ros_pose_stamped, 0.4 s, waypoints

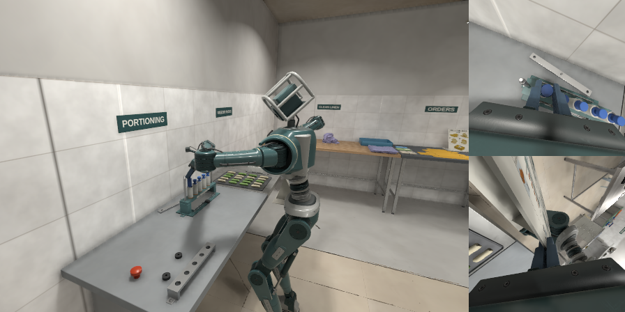R 108 -409 187, -40 61 -68, -87 -1 50, 2. L 548 183 215, 56 10 -82, 18 -98 0, 21. Base. Camera -157 1169 638, 38 -89 -25, -92 -40 1
right_pose: {position: {x: 0.1082, y: -0.4088, z: 0.1875}, orientation: {x: -0.590, y: 0.702, z: 0.396, w: 0.048}}
right_gripper: {position: 0.0025}
left_pose: {position: {x: 0.5477, y: 0.1834, z: 0.2155}, orientation: {x: -0.950, y: -0.085, z: -0.299, w: 0.028}}
left_gripper: {position: 0.0214}
base: {forward: 0.0000, left: 0.0000, turn_left: 0.000}

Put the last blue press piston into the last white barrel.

right_pose: {position: {x: 0.1081, y: -0.4087, z: 0.1878}, orientation: {x: -0.589, y: 0.702, z: 0.397, w: 0.047}}
right_gripper: {position: 0.0003}
left_pose: {position: {x: 0.5476, y: 0.1835, z: 0.2051}, orientation: {x: -0.950, y: -0.085, z: -0.299, w: 0.028}}
left_gripper: {position: 0.0165}
